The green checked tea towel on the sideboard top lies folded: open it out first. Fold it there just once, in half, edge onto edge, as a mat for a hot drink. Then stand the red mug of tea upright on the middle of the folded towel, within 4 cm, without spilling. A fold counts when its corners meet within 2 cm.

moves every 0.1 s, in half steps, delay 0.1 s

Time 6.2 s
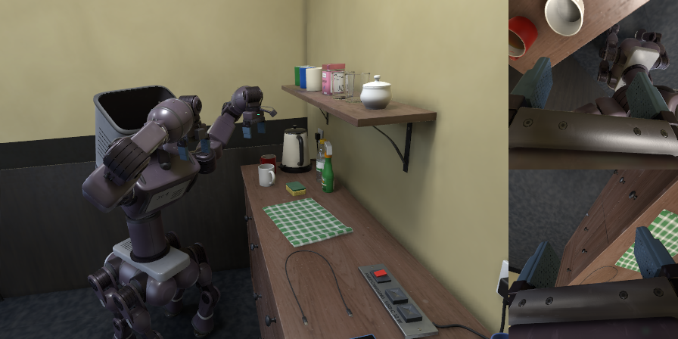C519 R442586543500600500562500578094e410563466 L497591625499600500438499422094e468574701

hold
E490501
E465505
E431510
E399514
E381517
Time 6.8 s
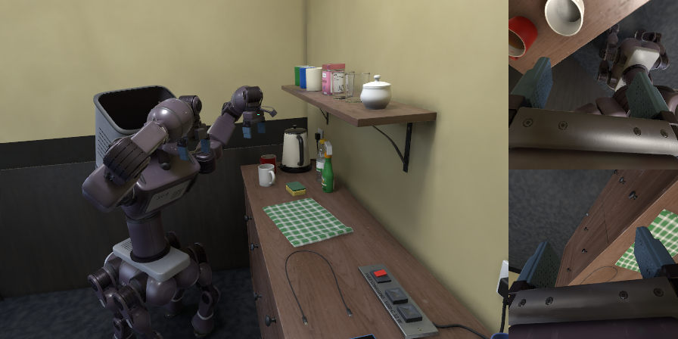C519 R442586543500600500562500578094e410563466 L497591625499600500438499422094e468574701

E381517
E400514
E434509
hold
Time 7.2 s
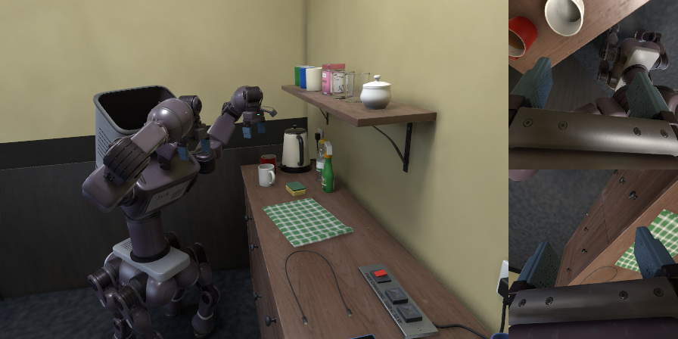C519 R442586543500600500562500578094e410563466 L497591625499600500438499422094e468574701

hold
hold
hold
hold
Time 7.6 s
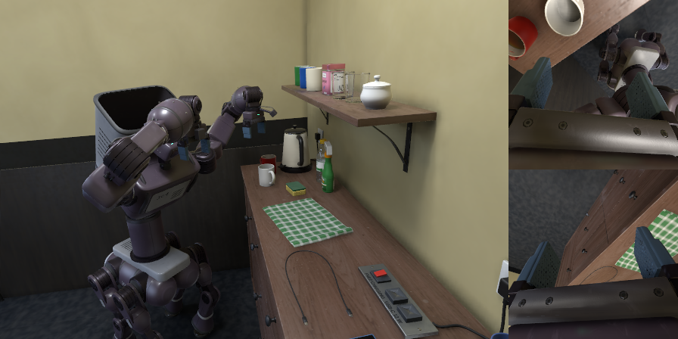C519 R442586543500600500562500578094e410563466 L497591625499600500438499422094e468574701

hold
L517510484501486497494
L533522466504470494484
L549532448506458493500
L556536443505452491474e563484455
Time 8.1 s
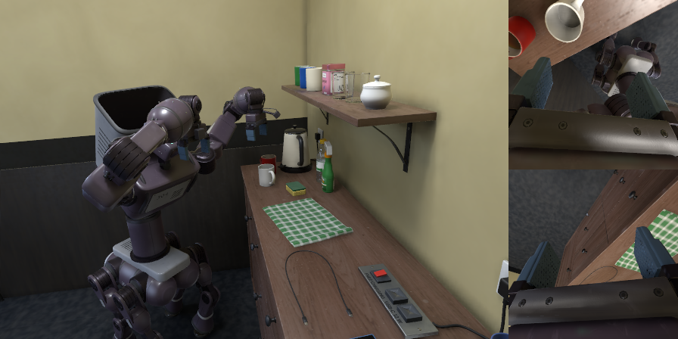C519 R442586543500600500562500578094e410563466 L502594621502600502449503414092e470573699

L559538440504448489500e576494449
L558538442504448489489e580504448
L545532454503460492500e567510458
L531524467502472495500
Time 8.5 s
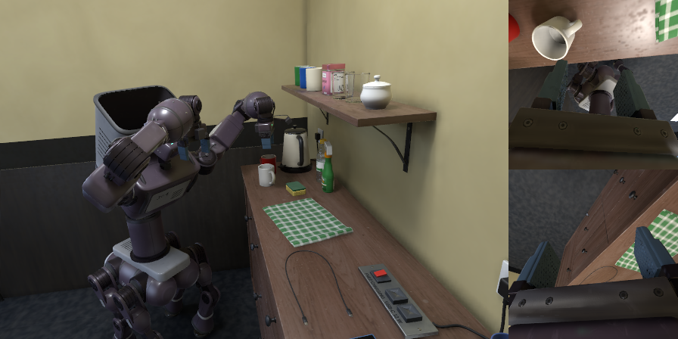C519 R442586543500600500562500578094e411563466 L513602609506600508483509402059e485571689

L524514474502478495500e547524473
L524514474502478495500e550532474
L526518474502478495492e532510473
L526520474502476495500e501470473
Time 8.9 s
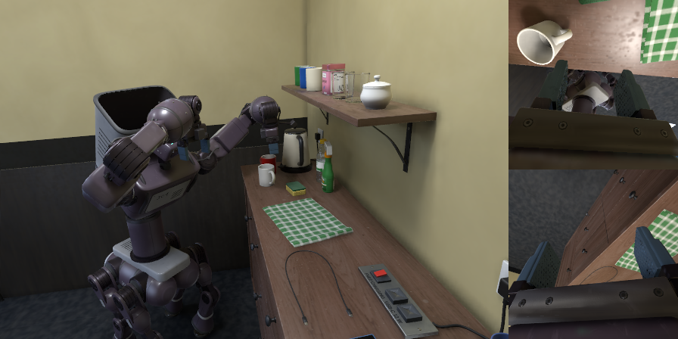C519 R442586543500600500562500578094e411563466 L519605603508599511500511401052e496575682

L525518472502474495500e487444466
L528522468502474495500
L534530463501470493495
L542540456502462490500e486430428
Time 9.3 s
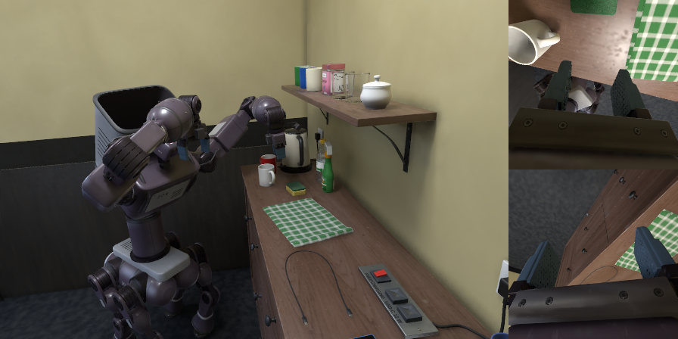C519 R442586543500600500562500578094e410563466 L524610598509599514518512402046e495567675

L548546449503454488497e494438411
L549554446503450486500e518470411
L551560447500448485500e541506423
L550564450499448483500e546520430
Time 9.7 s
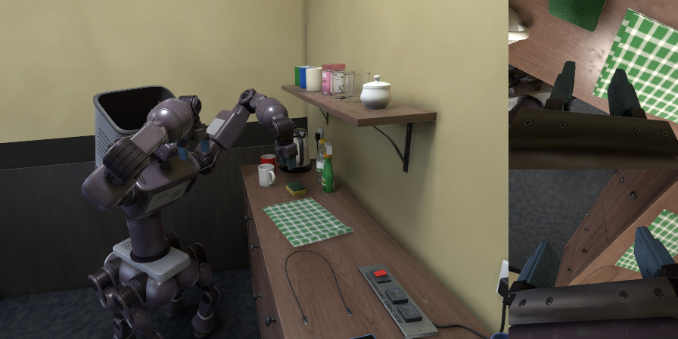C519 R442586543500600500562500578094e411563466 L534620587512597521550512414043e495556659

L545564454501448482500e546528430
L545566452501448482500e545534428
L544564457501452482500e541538439
L537554464500460485500e532534447
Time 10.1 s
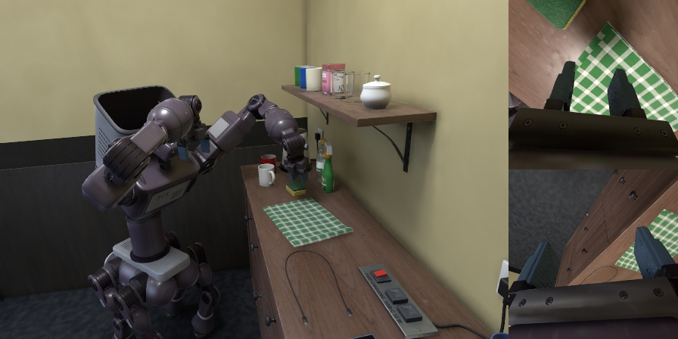C519 R442586543500600500562500578094e411563466 L543633578515595527578505438043e505561644

L524538474500470489500e522526460
L511518486499484494500
hold
hold
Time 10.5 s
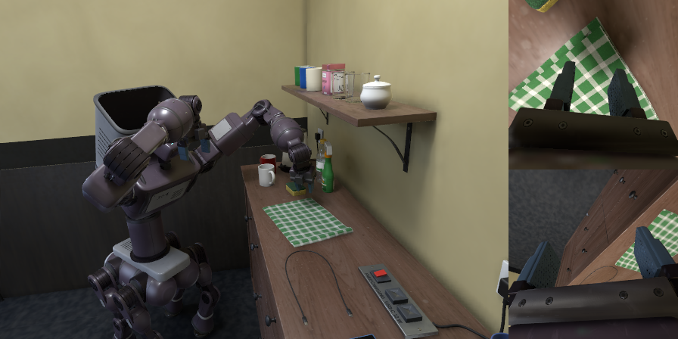C519 R442586543500600500562500578094e410563466 L548640574516594530588500453043e510566635

L500500500
L504508505
L512522517e516528517
L519538529500498500500e519536529
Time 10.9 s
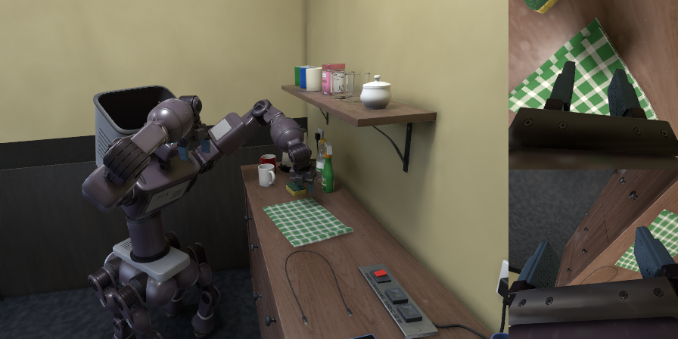C519 R442586543500600500562500578094e410563466 L548641574516594530588500453043e510567635

L525550537
L522550532
L512544519
L507538510
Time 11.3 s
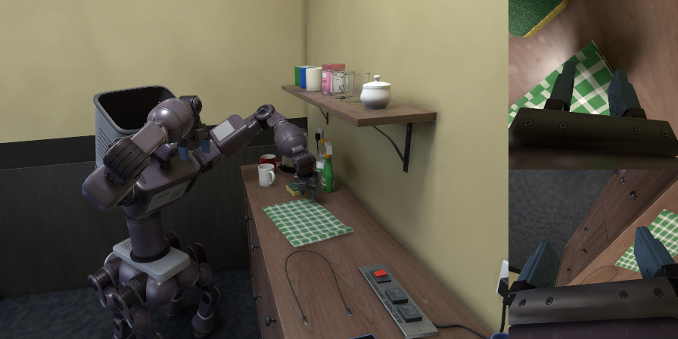C519 R442586543500600500562500578094e410563466 L552650581516594531589500454043e513573640

L503534501
L500528500
L500516500500500500497
L501514502500500500496
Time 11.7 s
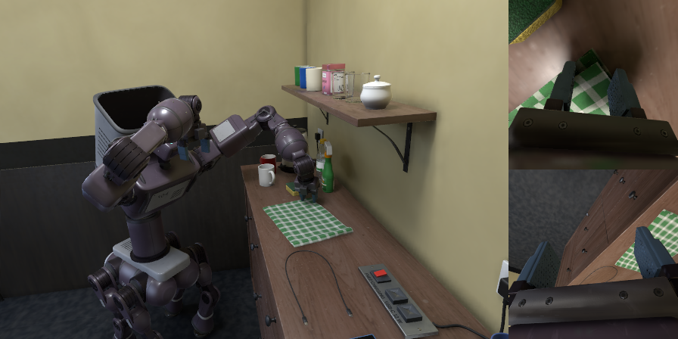C519 R441586543500600500562500578094e410563466 L553655581517594530589499454043e514574639

L501514502501500502509
hold
hold
hold
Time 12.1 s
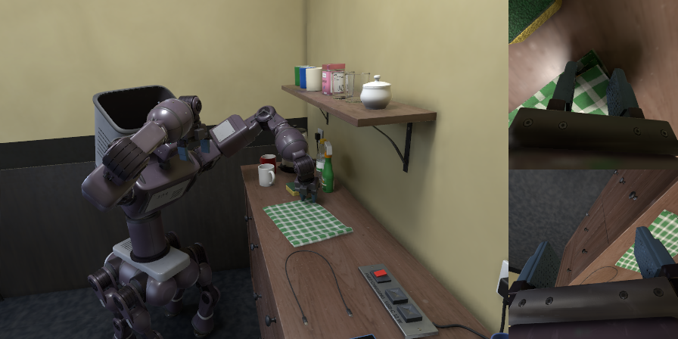C519 R442586543500600500562500578094e410563466 L553655581516594530589500453039e514574638

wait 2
L501510502500500500490
L501508502500500500490
L501506502502498499490
L501506502502498499490
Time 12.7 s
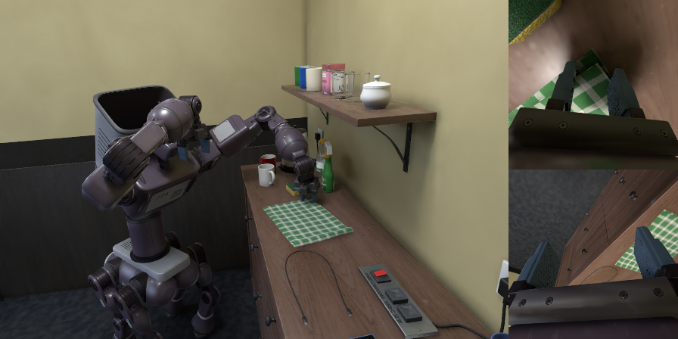C519 R442586543500600500562500578094e410563466 L553655581516594530588500453035e514575639

L501506502500500500490
L501508502500500500490
L501508502500500500490
L501506502
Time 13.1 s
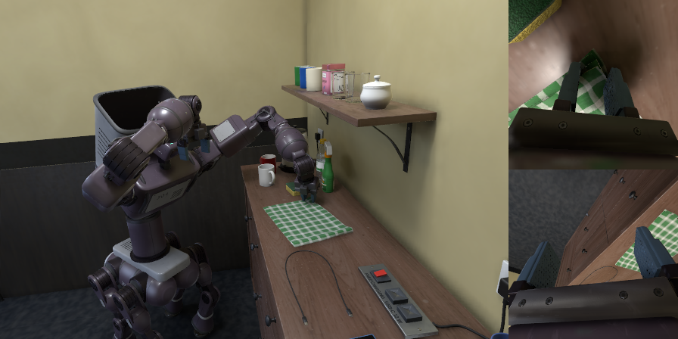C519 R442586543500600500562500578094e410563466 L553655581516594530589499454031e514574639

L500506504503500501490
L500506504503500501490
L501506502502500499494
L501506502500500500494
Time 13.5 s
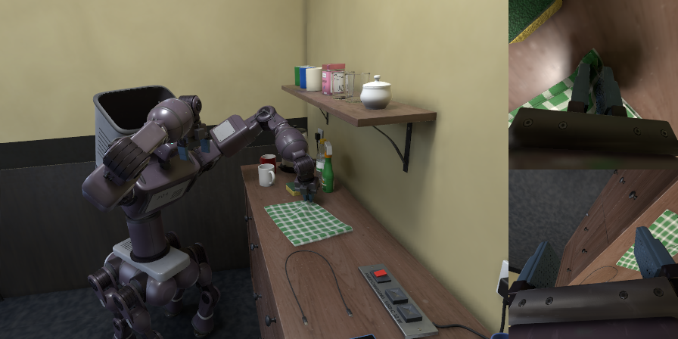C519 R442586543500600500562500578094e410563466 L553655581516594530589500454013e514574639

hold
hold
L494474492
L490444478
